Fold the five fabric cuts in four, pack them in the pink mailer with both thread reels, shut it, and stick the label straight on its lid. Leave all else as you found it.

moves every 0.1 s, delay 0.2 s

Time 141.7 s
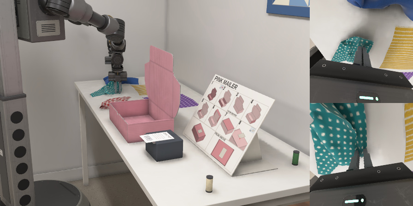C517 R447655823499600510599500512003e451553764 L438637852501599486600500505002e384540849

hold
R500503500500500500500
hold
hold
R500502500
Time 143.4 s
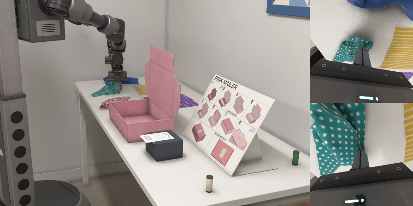C517 R447655823499600510599500512002e451553764 L438637852501599486600500505002e384540849

R499490498500499500500 L500496501501498500500
R500485496 L500494501501497500500
R499481495500499500500 L500491501501497500500
R499477494 L500489501501496500500
R499474493 L500487501502496500500
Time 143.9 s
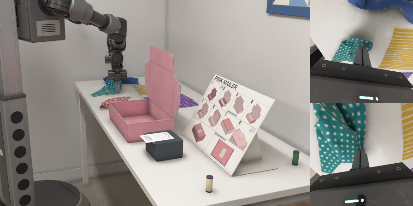C517 R447651821499599510599500513002e456550762 L438635852502599487600500509002e383538851

R499472493499499500500 L500486501501497501500
R499471493 L500484501501497501500
R498472492 L501483500501498500500
R498471491e513480495 L501483500502498500500
R498471491 L500482500e500484505
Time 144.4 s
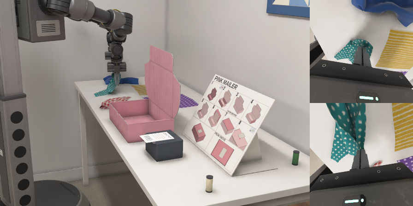C517 R446637818499600510599499514002e463542758 L439628853502599490599500515002e382533855

R498470491499500500500 L500481500502500501500
R498470491 L500479500
R498470490498501500500 L501478499501501500500
R498470490498502501500e508474497 L502476499501501500500
R497469490498502500500e506465500 L502475498501502500500
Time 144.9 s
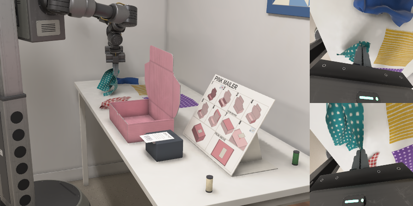C517 R445622814500600509599499514002e469532755 L439619853501600492599500515002e382526857

R497469489498503500500e506462499 L502474497501503500500e501475500
R497469489498503500500e504467499 L501473496501503501500
R497469488498504500500e504466497 L502472496502504501500e503485498
R497470488498504500500e502462497 L503472496502504500500e502476498
R497473489498504500500e500463498 L502474497501504500500e501472497
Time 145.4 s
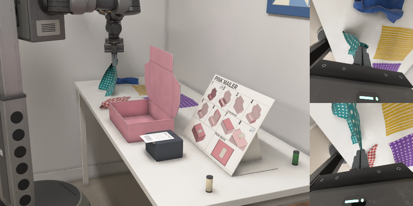C517 R444607809500600507600500509002e472515754 L440606852501600494599500511002e382516857

R497476491498503500500e500471497 L502475497501504500500e502472495
R497480491498503500500e500481496 L501481498501504501500e502484497
R498484493 L501484499501503500500
R500490495 L501490500501502500500
R500495496499501500500 L501494501
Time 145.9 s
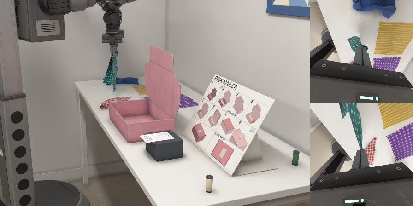C517 R442594804500600505600500503002e472502753 L441593849500600496600500503002e383505856

hold
R500499498 L500499503501500500500
hold
L500500503
hold
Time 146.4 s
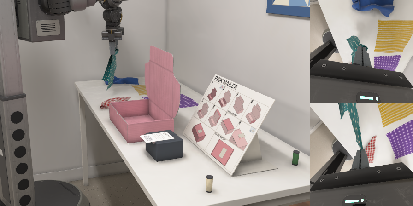C517 R442592803500600505600500502002e472501752 L441591849500600496600500502002e383504855

hold
hold
hold
hold
hold
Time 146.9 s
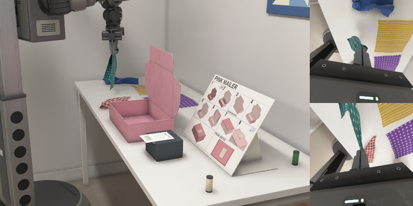C517 R442592803500600505600500502002e472501752 L442591849500600496600500502002e383504855

hold
hold
hold
hold
hold
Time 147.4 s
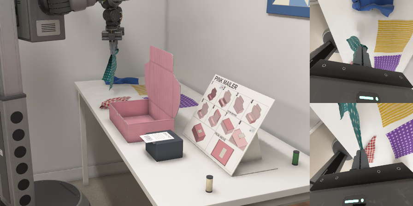C517 R442592803500600505600500502002e472501752 L442591849500600496600500502002e383504855

hold
hold
L500500503501501500500
L500500503502503500500
R501500499498500500500 L500500503502505500500
